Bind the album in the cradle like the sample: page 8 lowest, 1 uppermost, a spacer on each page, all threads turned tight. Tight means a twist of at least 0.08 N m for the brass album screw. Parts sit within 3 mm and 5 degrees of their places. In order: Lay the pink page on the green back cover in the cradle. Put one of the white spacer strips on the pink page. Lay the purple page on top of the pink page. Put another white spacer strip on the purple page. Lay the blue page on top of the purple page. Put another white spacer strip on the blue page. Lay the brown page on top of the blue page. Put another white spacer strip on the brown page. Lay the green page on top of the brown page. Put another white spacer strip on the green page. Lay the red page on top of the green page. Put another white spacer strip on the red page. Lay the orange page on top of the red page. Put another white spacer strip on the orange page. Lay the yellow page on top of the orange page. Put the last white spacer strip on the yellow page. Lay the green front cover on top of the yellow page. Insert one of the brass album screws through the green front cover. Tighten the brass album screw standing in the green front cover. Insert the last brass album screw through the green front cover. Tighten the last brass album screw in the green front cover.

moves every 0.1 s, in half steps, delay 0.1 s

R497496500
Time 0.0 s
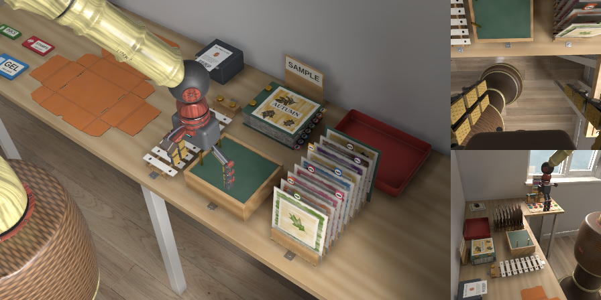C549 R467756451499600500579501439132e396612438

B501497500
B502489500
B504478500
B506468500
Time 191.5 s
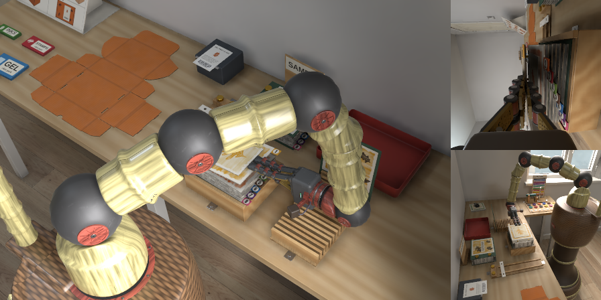C549 R499792486422510562508599494001e522685432

hold
R496498499
R497502500500500500510
R497502500500500500503
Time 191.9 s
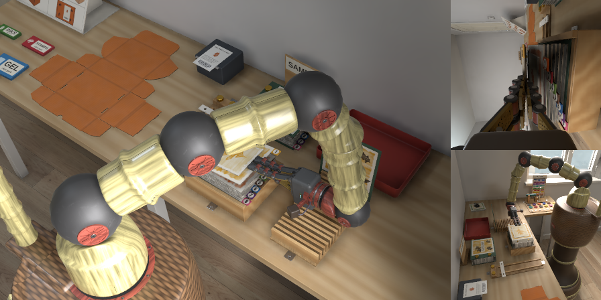C549 R499792486422511562508599494001e523685432

hold
hold
hold
hold
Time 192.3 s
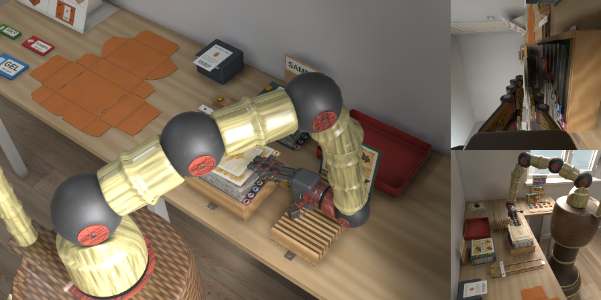C549 R499793486422511562508599494013e523686432

hold
hold
hold
R507496492
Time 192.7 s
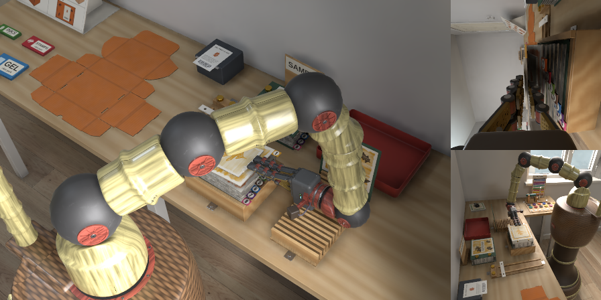C549 R499793486422511562508599494008e523686432

R516496485
R524496478
R526496475
R532496472
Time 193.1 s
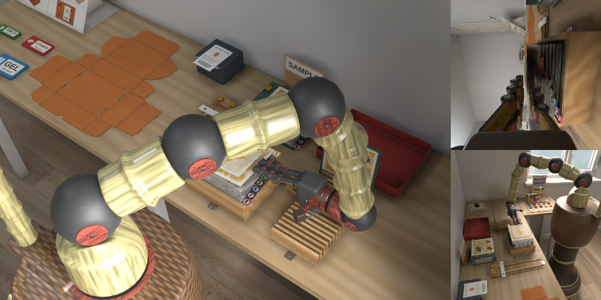C549 R503792482422510562508599494008e524686430

R529488475498500499500
R513460498491500489500
R492432525484500479500
R476428543481500473500
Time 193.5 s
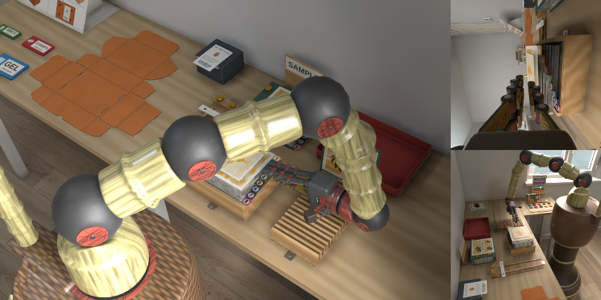C549 R508787480423517562513599489008e524682426

R471440549481500476540
R469454561480498475540
R466468574479498472540
R460476584479500472540
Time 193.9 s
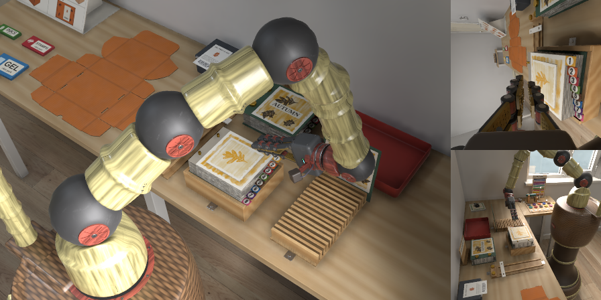C549 R502776492429541557532591475008e511656433

R455484586478500473540
R454488584479500472540
R457492581481500473540
R458494580481500473540
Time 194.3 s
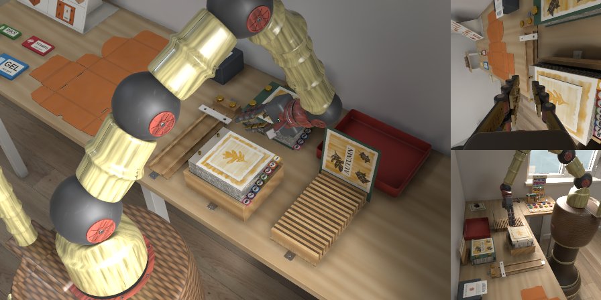C549 R492774511439563548550578461027e494641445

R459498581481500473540
R458504580481502473540
R459508581481502473540
R459512581481500473540
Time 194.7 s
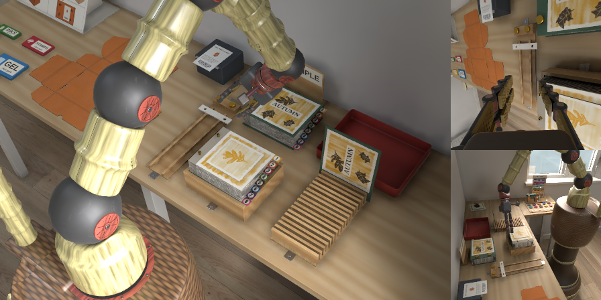C549 R483775529454581537563559450048e477634456

R461514580481500473540
R459520578480500475540
R460522577482500474540
R463526571482502474540
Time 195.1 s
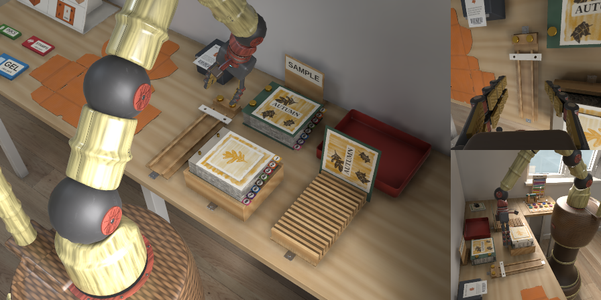C549 R475779547471593523573537443075e463636468

R467528566484502476540
R472536555486500480540
R479544540487500481535
R487554528489502485500
